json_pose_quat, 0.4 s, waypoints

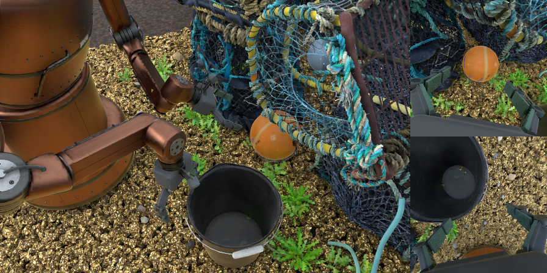R 661 -94 311, 0 0 -100, 0 -100 0, 138. L 603 340 261, 53 53 -66, 66 -75 -8, 138. Camera 1103 -532 1243, -40 54 -74, 85 52 -8
{"right": {"position": [0.661, -0.094, 0.311], "rotation": [0.000, 1.000, 0.000, 0.000], "gripper": 0.138}, "left": {"position": [0.603, 0.340, 0.261], "rotation": [0.178, -0.859, -0.305, -0.371], "gripper": 0.138}}

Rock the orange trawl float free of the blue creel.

{"left": {"position": [0.630, 0.315, 0.215], "rotation": [0.208, -0.791, -0.361, -0.448]}}
